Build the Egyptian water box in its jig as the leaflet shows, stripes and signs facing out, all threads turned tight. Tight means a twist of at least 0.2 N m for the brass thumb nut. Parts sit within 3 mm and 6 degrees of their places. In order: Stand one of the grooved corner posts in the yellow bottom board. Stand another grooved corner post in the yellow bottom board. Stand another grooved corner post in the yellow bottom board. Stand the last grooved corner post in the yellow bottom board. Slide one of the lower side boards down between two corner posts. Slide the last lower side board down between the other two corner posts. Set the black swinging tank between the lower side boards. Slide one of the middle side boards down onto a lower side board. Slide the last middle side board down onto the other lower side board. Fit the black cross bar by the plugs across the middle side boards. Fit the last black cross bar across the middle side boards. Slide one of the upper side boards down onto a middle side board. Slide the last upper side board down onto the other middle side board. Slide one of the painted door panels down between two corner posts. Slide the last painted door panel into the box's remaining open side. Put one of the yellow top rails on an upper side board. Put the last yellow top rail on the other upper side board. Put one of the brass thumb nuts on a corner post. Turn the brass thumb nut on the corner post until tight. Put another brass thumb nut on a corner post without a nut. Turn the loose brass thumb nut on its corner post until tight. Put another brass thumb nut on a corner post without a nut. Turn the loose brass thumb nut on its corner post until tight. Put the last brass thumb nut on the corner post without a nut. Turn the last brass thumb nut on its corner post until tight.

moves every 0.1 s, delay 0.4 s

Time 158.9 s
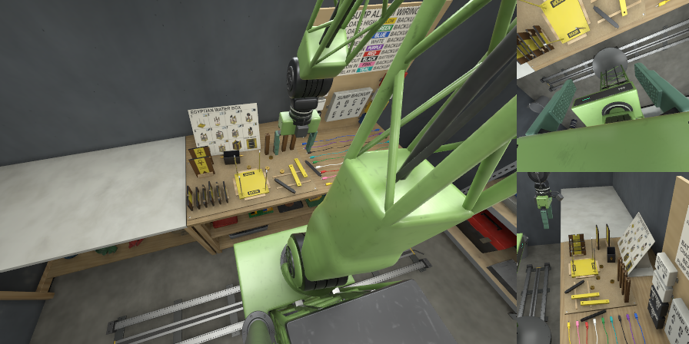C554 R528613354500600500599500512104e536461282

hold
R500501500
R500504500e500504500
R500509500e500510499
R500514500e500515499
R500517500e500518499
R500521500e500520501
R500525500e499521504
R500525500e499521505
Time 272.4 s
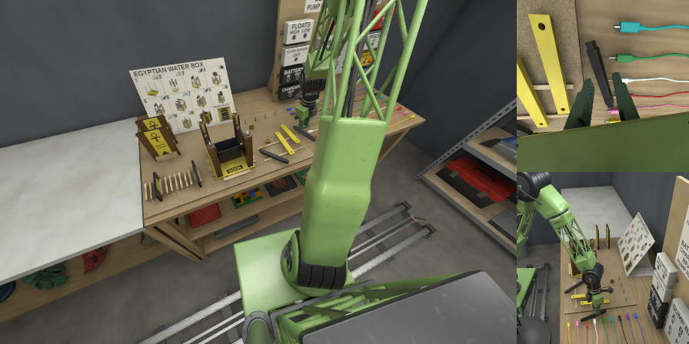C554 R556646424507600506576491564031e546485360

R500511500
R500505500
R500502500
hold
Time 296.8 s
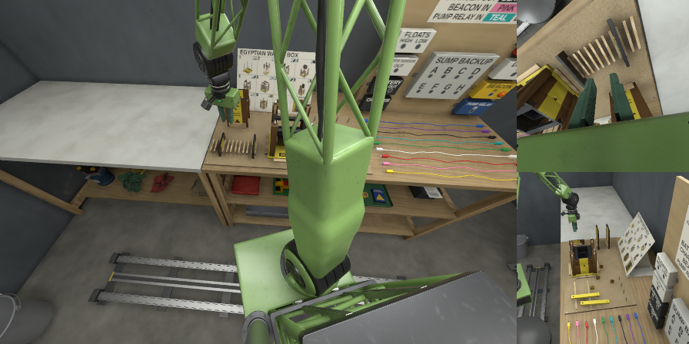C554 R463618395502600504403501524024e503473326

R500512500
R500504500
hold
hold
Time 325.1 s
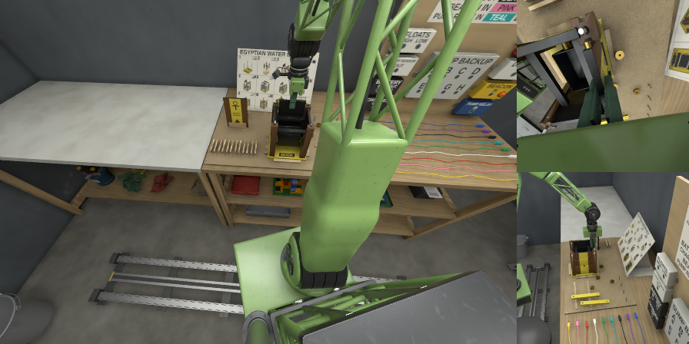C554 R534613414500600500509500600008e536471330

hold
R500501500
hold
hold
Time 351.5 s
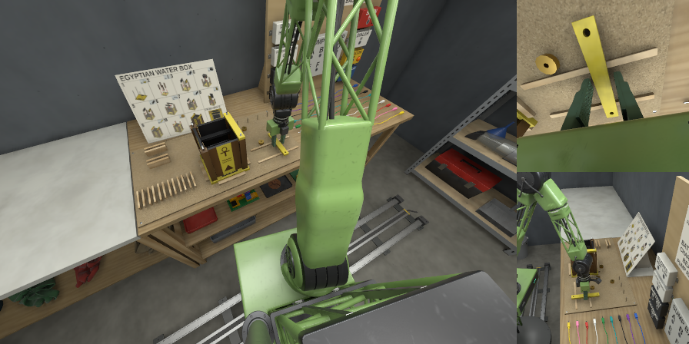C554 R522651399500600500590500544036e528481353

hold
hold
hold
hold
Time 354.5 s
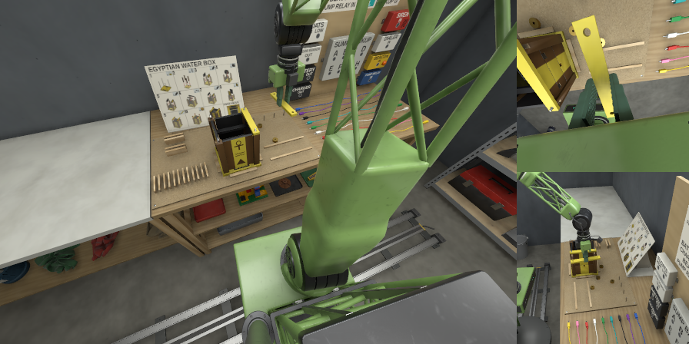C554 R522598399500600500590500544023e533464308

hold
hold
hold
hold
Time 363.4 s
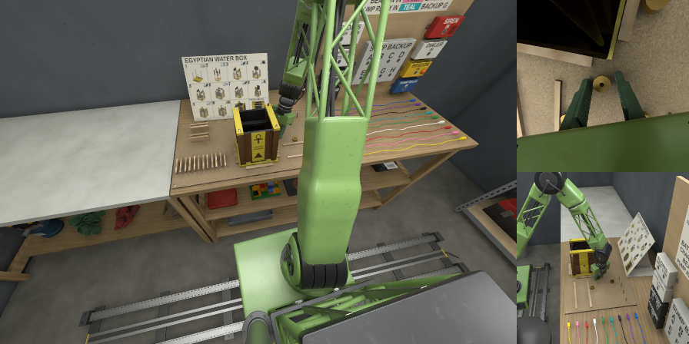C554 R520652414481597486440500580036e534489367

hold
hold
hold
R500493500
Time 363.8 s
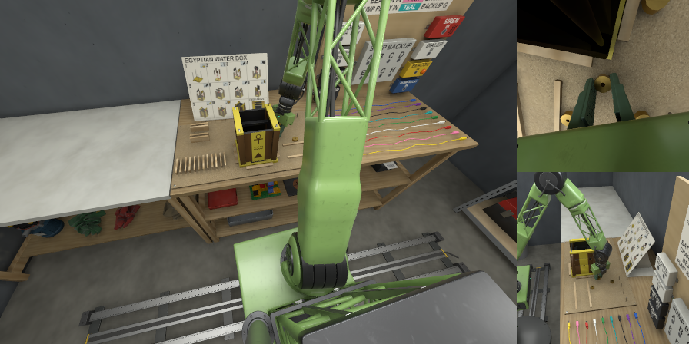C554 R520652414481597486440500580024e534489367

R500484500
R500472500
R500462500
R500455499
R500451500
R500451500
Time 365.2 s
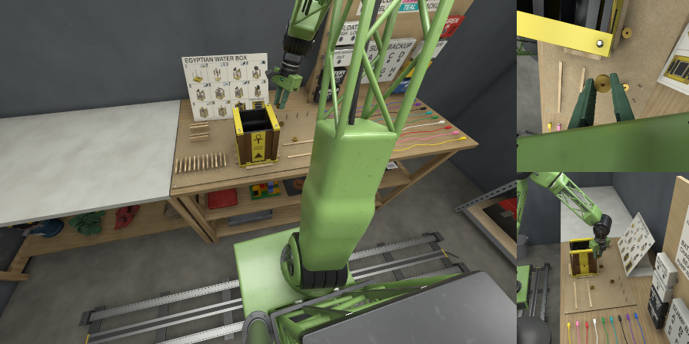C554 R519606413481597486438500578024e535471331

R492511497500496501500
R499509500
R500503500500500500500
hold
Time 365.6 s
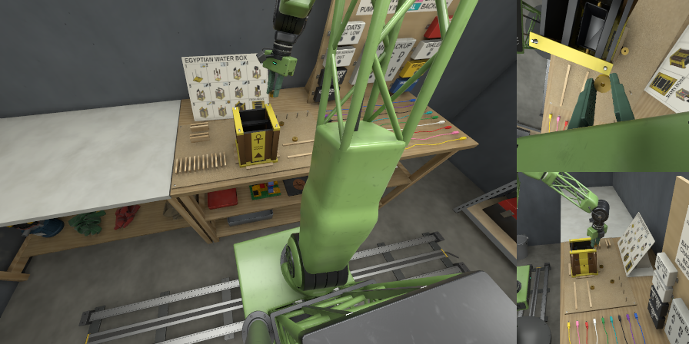C554 R509595409484597482427500568024e531469325

hold
hold
hold
hold
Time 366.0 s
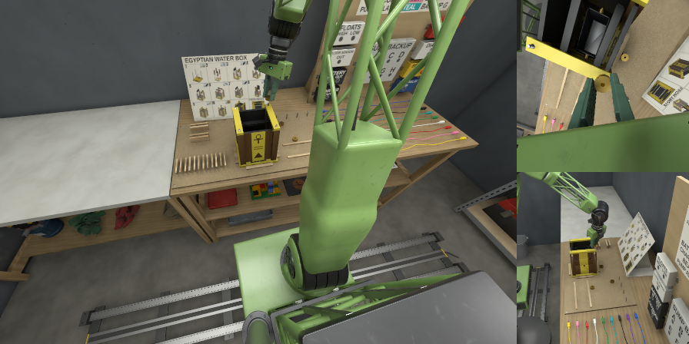C554 R508598408484597482425500567024e530470327

R500506500
R499512500
R499512500
R500509499
R500505500
hold
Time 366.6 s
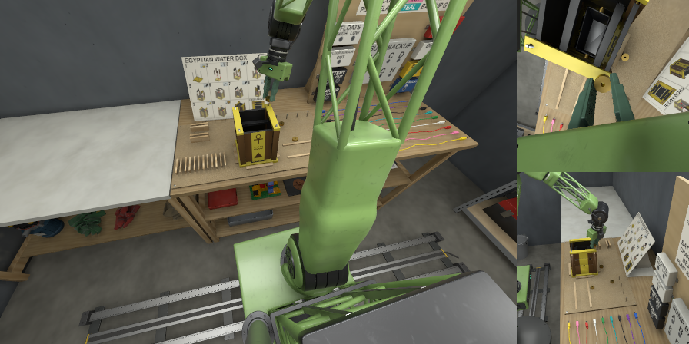C554 R508601408483597482425500567024e530470328

hold
R500501500500500500516
hold
hold
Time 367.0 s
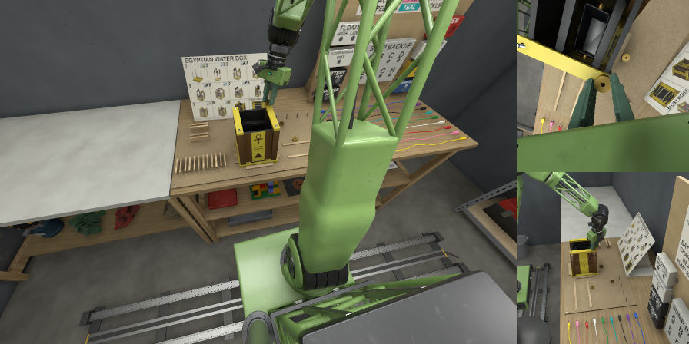C554 R508603408484597482425500567024e530471330

hold
R500500500501499500500
R500500501502496499500
R501501501503492497500
R501501501505487496500
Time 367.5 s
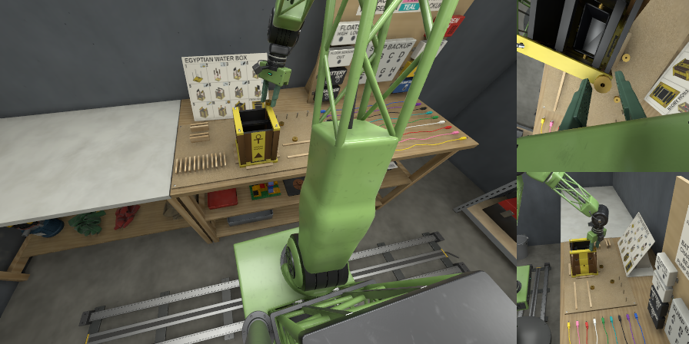C554 R508604408484597482425500567040e530471330

R501501500507483495500
R501501501508480495500
R502502502508480496500
R501502502508482497500
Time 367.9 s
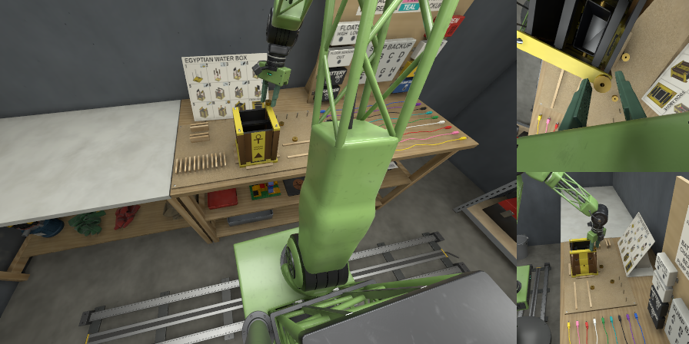C554 R508604408488598484420500560040e529470328

R500501501507485498500
R500500501505489498500
R501500501503494499474
R500500500
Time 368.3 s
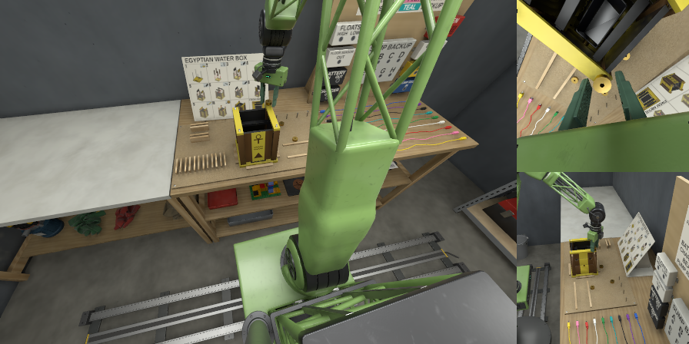C554 R509605409497600493406500535040e527469324

hold
hold
hold
hold
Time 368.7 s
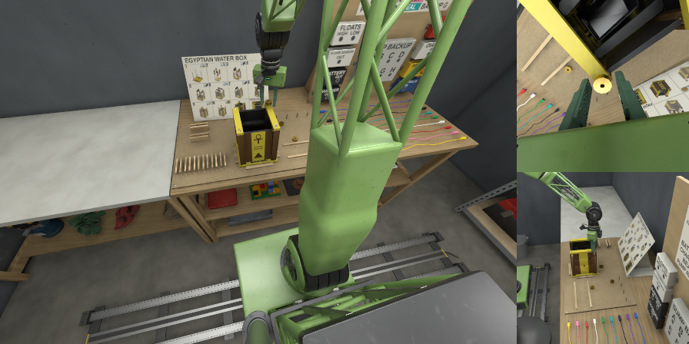C554 R509605409500600500402500521036e527468322

R500500500500501500500
R500500500500502500500
R500500500500512500500
R500500500500527500500
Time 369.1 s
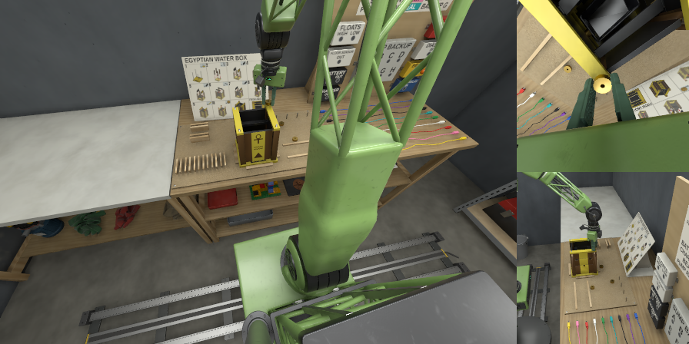C554 R509605409500600500402500521026e527468322

R500500500500537500500
R500500500500540500500
R499500500500540500500
R499500500500540500500
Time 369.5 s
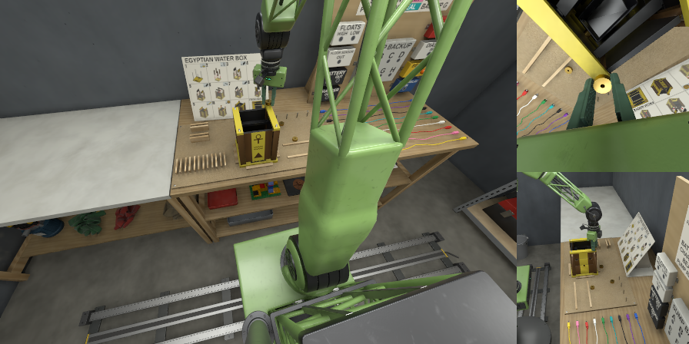C554 R509605409500600500406500534026e527468322

R499500500500540500500
R500500500500541500500
R500500500500541500500
R499500500500540500500
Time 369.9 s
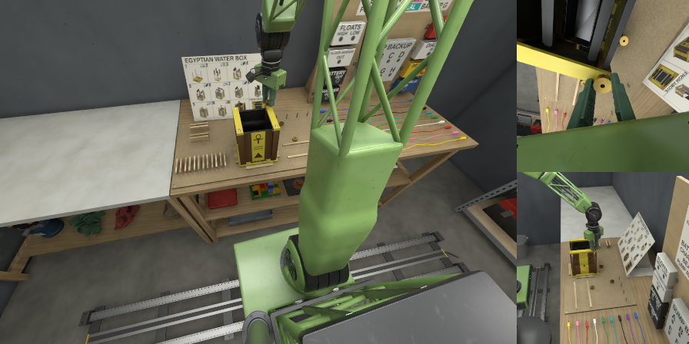C554 R509605409500600500441500581026e527468322

R499500501500540500500
R499500501500540500500
R500500501500540500500
R500500500500540500500
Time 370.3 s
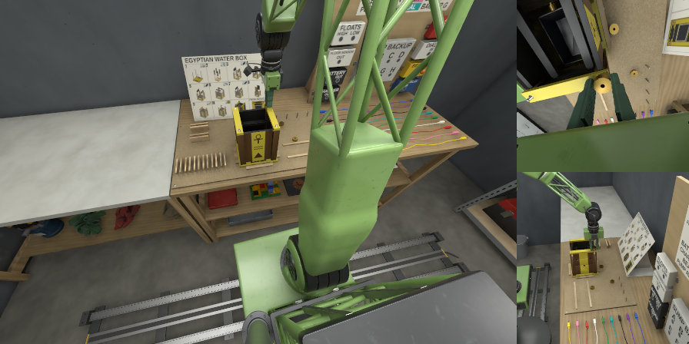C554 R509605409500600500499500600026e527468322

R500500500500540500500
R500500501500541500500
R500500501500541500500
R500500501500540500500
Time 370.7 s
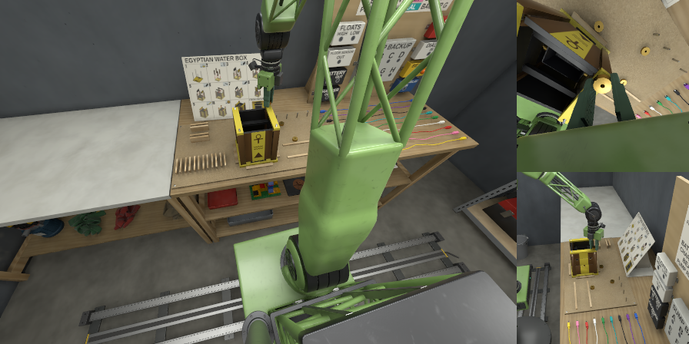C554 R509605409500600500555500583026e527468322

R500500501500540500500
R500500501500540500500
R501499501500540500500
R501499501500540500500
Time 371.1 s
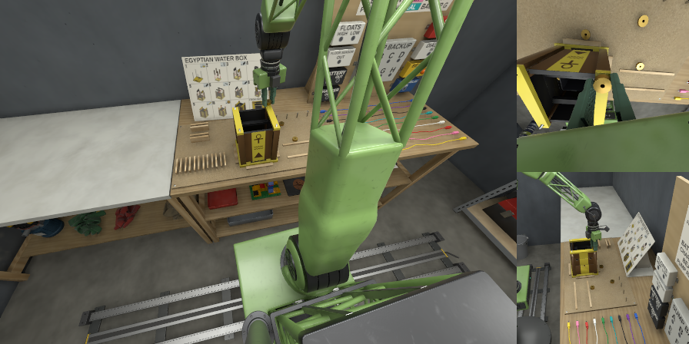C554 R509605409500600500593500536026e527468322

R501499501500541500500
R501499501500541500500
R501499501500540500500
R501499500500540500500
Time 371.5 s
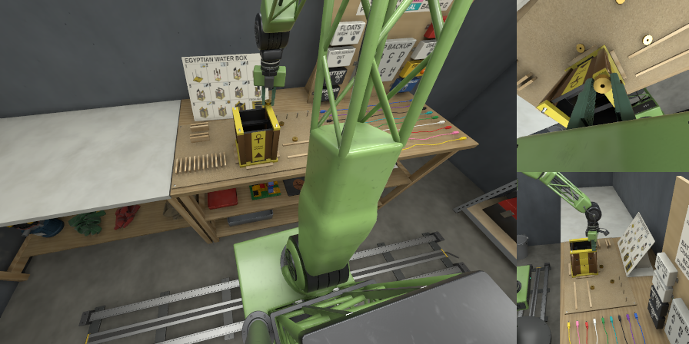C554 R509605409500600500597500477026e527468322

R501499500500540500500
R501499500500540500500
R501499500500541500500
R501499500500541500500
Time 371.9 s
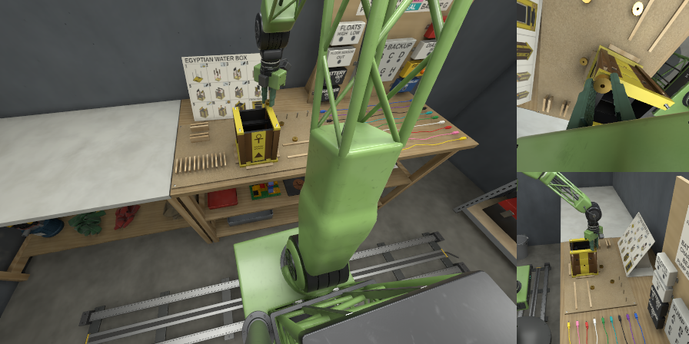C554 R509605409500600500567500426026e527468322

R500499500500540500500
R500499500500540500500
R500499500500540500500
R500499500500540500500
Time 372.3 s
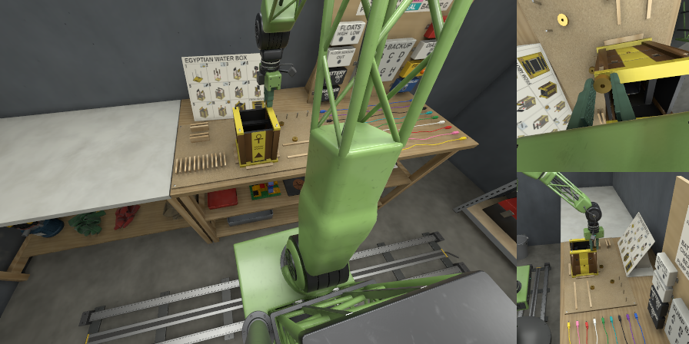C554 R509605409500600500512500401026e527468322

R500499500500540500500
R500499499500536500500
R500499499500528500500
R500499499500518500500
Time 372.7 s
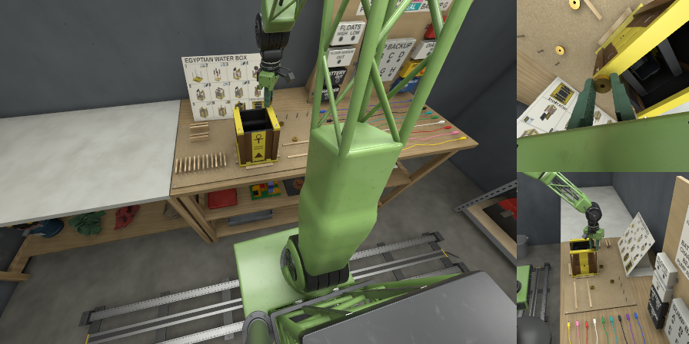C554 R509605409500600500454500411026e527468322

R500499500500508500500
hold
hold
hold
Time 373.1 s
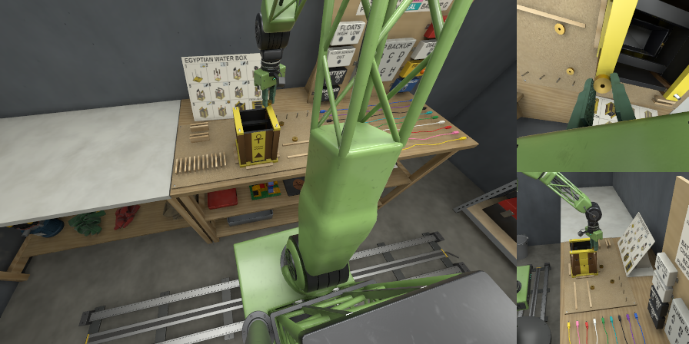C554 R509605409500600500418500443026e527468322

R499499499500498500510
R499499499500494500500
R499499500500481500500
R500500500500467500500
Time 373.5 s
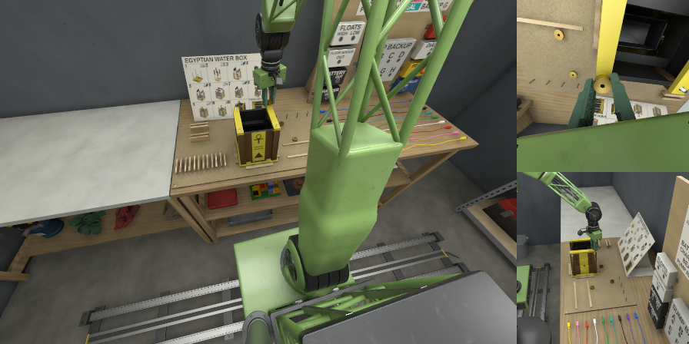C554 R509605409500600500416500446026e527468322

R500501500500460500500
R500500500500459500500
R500500500500460500500
R500500500500460500500
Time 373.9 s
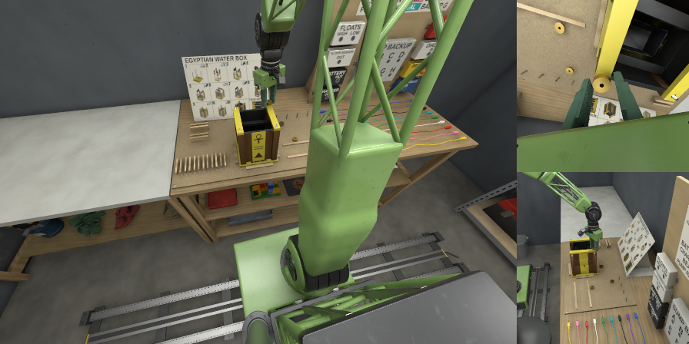C554 R509605409500600500434500425036e527468322

R500500500500459500500
R500500500500459500500
R500500500500460500500
R500500500500460500500
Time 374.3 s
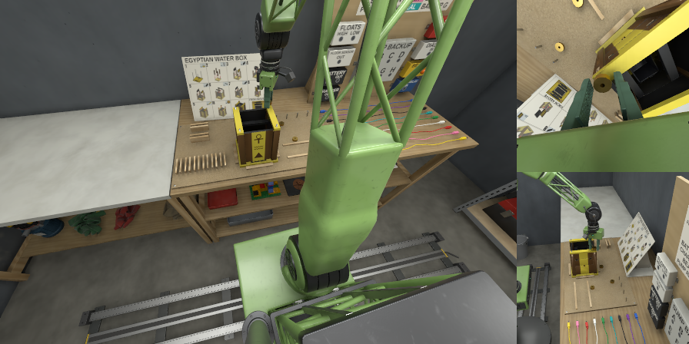C554 R509605409500600500489500401036e527468322

R500500500500459500500
R501500500500459500500
R500500500500460500500
R500500500500460500500
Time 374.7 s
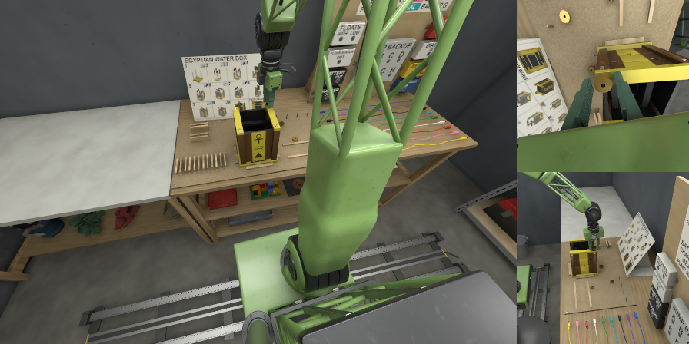C554 R509605409500600500548500412036e527468322

R500500500500459500500
R500500500500459500500
R500500500500460500500
R500500500500460500500
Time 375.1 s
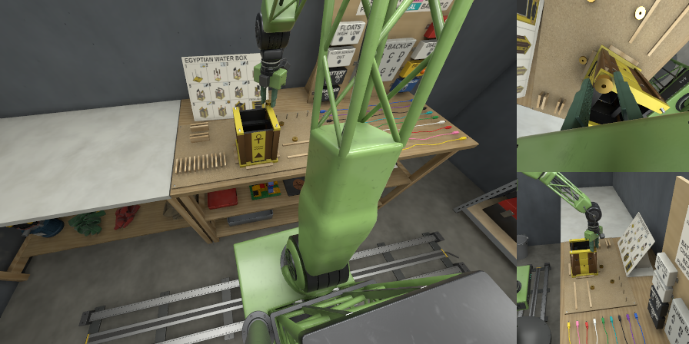C554 R509605409500600500590500456036e527468322

R500500500500459500500
R500500500500459500500
R500499500500460500500
R500500501500460500500
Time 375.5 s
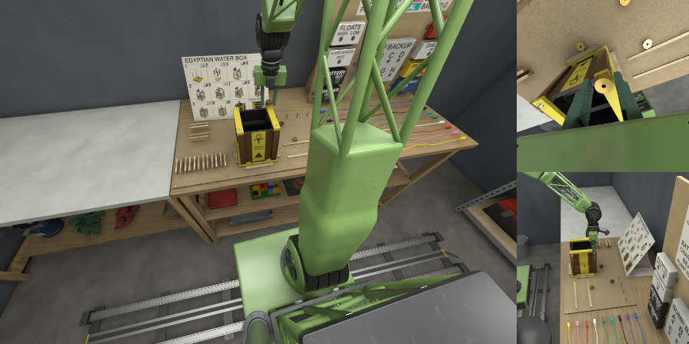C554 R509605409500600500599500515036e527468322

R500500500500459500500
R500500500501459500500
R500500500501460500500
R500500499500460500500
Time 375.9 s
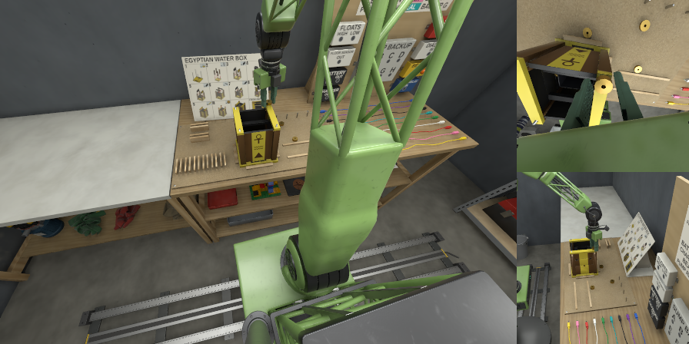C554 R509605409500600500572501569036e527468322

R500500500500459499500
R500500500500459500500
R500500500500460500500
R500500500500460500500
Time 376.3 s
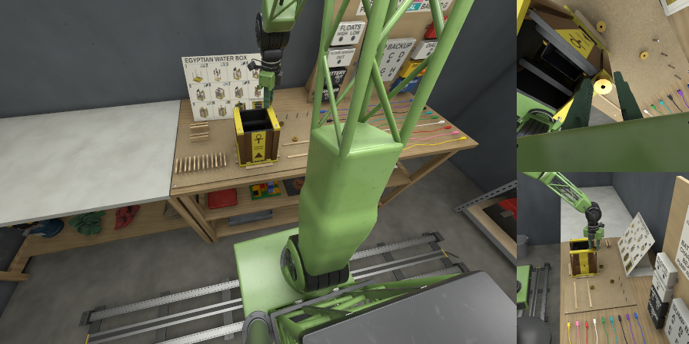C554 R509605409500600500519500598036e527468322

R500500500500460500500
R500500500500460500500
R500500500500466500500
R500500500500476500478
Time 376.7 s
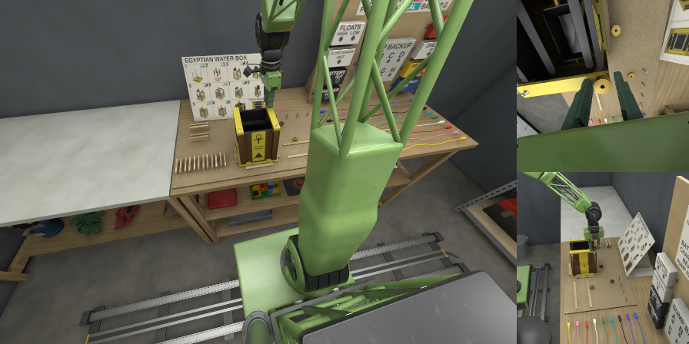C554 R509605409500600500459500591036e527468322

R500501500500487500500
R500501500500497500500
R500501500500512500500
R500501500500529500500
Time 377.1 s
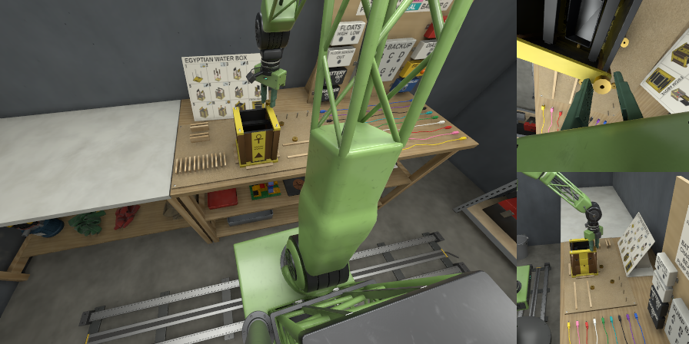C554 R509605409500600500421500561035e527468322

R500500500500539500500
R500500500500542500500
R500500500500541500500
R500500500500541500500
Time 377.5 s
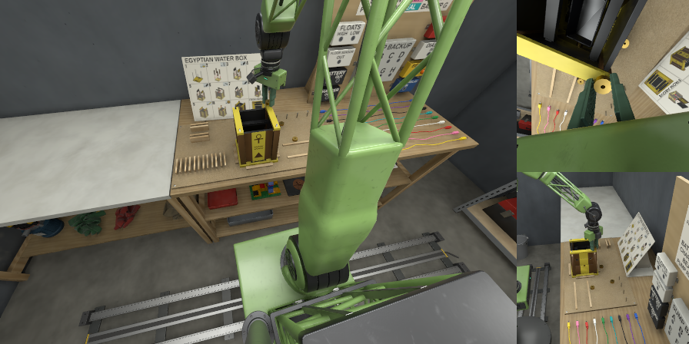C554 R509605409500600500432500573024e527468322

R500500500500541500500
R500500500500541500500
R500500500500541500500
R500500500500541500500
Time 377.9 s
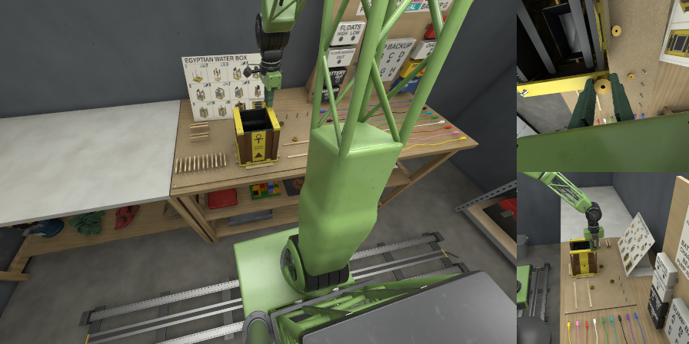C554 R509605409500600500488500599024e527468322

R500500500500541500500
R500500500500542500500
R500500499500542500500
R500500499500541500500
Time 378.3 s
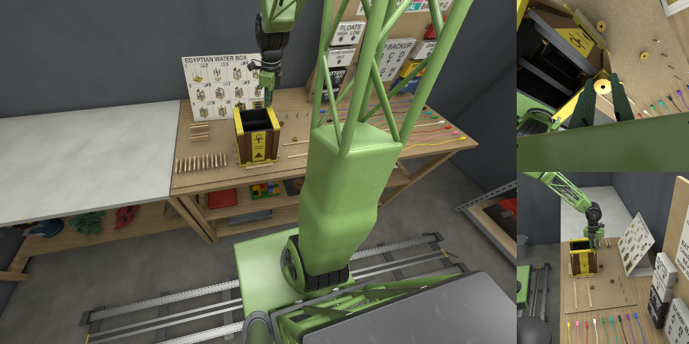C554 R509605409500600500547500588024e527468322

R500500499500541500500
R500500500500541500500
R500500500500541500500
R499500499500541500500
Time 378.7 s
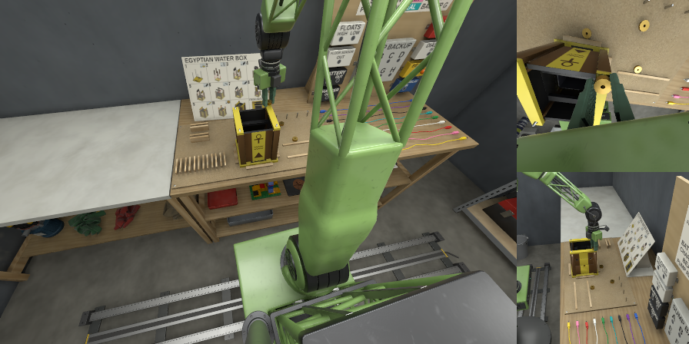C554 R509605409500600500590500544024e527468322

R499500499500541500500
R499500500500541500500
R500500500500541500500
R499500500500541500500
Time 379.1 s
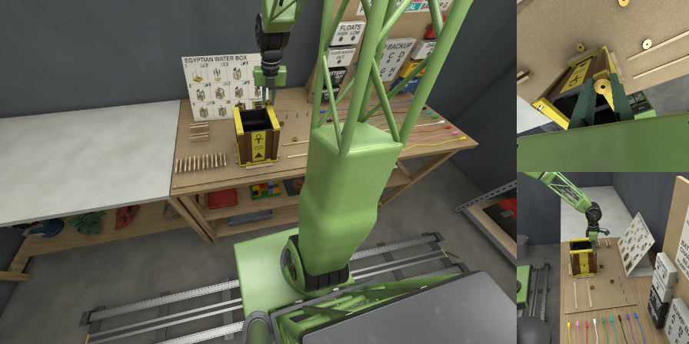C554 R509605409500600500599500484024e527468322

R499500500500541500500
R499500500500541500500
R500500500500541500500
R500500500500541500500
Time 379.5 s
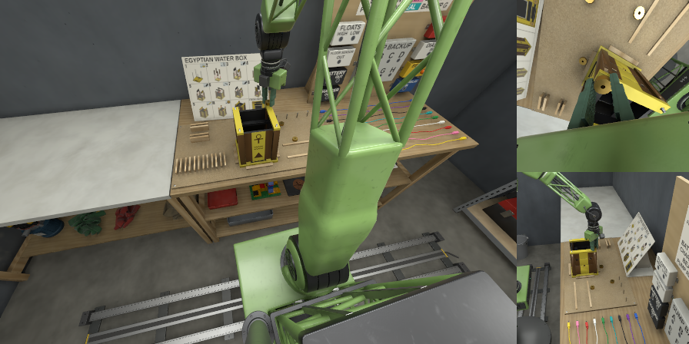C554 R509605409500600500571500429024e527468322

R499500500500541500500
R499500500500541500500
R499500500500542500500
R500500500500542500500
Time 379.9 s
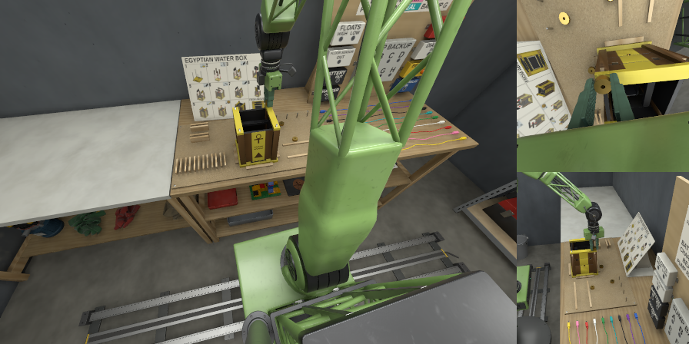C554 R509605409500600500517500401024e527468322

R500500500500541500500
R500500500500541500500
R500500500500539500500
R500500500500529500500
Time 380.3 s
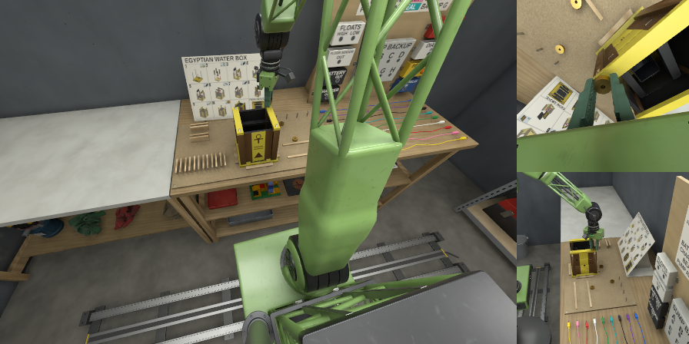C554 R509605409500600500456500410024e527468322

R500500500500519500500
R500500500500509500500
hold
hold
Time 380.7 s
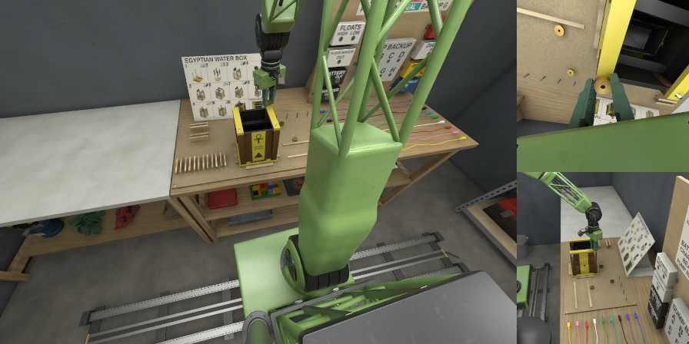C554 R509605409500600500416500446024e527468322

R500500500500499500511
R500500500500494500500
R500500500500481500500
R500500500500467500500
R500500500500461500500
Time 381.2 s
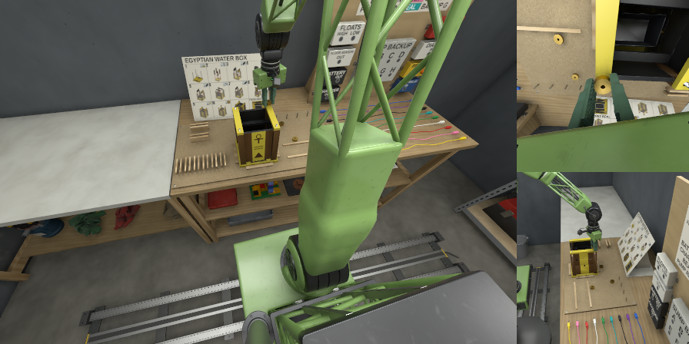C554 R509605409500600500412500453024e527468322

R500500500500460500500
R500500500500459500500
R500500500500459500500
R500500500500460500500
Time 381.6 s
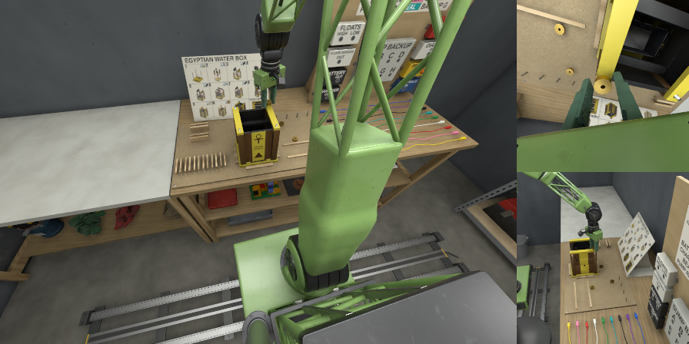C554 R509605409500600500433500426035e527468322

R500500500500460500500
R500500500500460500500
R500500500500459500500
R500500500500459500500
